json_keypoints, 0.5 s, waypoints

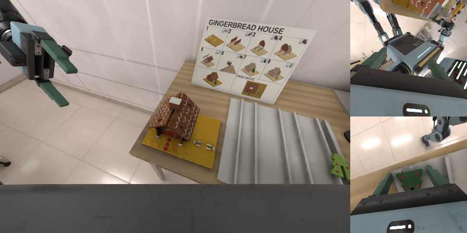R 129 -480 22, -29 15 -94, 45 89 0, 89. L 408 259 249, -59 -65 -48, 10 -65 75, 110. Base. Head 0 54. Camera 191 0 430, 59 0 -81, 0 -100 0
{"right": {"points": [164.4, -498.2, 135.4, 104.7, -528.6, 21.9, 153.7, -431.2, 22.4]}, "left": {"points": [478.8, 336.6, 307.4, 414.8, 216.4, 298.2, 402.0, 301.0, 200.4]}, "base": [0.0, 0.0, 0.000], "head": [-0.001, 0.943]}

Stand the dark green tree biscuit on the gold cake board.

{"right": {"points": [164.5, -498.5, 135.6, 107.2, -522.6, 22.2, 151.2, -437.2, 22.5]}, "left": {"points": [478.6, 336.1, 307.3, 414.6, 216.0, 298.1, 401.9, 300.5, 200.3]}, "base": [0.0, 0.1, 0.000]}
